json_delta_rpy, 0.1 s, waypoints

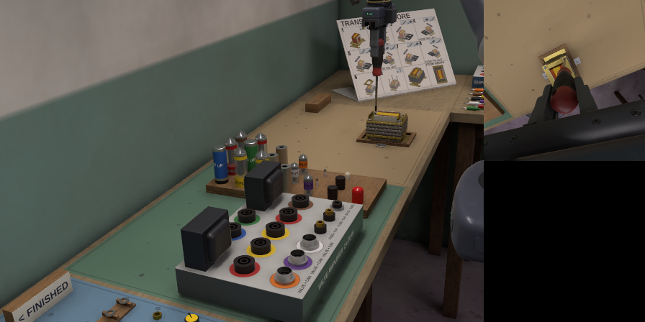R 449 -476 1039, 0 0 -100, -16 -99 0, 32. Base. Camera 98 1006 1329, 44 -82 -37, -89 -45 -7

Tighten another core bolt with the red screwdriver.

{"arm": {"position": {"x": -0.9, "y": 1.8, "z": -2.0}, "rotation": {"roll": -0.4, "pitch": 0.4, "yaw": 55.4}, "grip": 0.22}, "base": {"forward": 0.0, "left": 0.8, "turn_left": 0.0}}
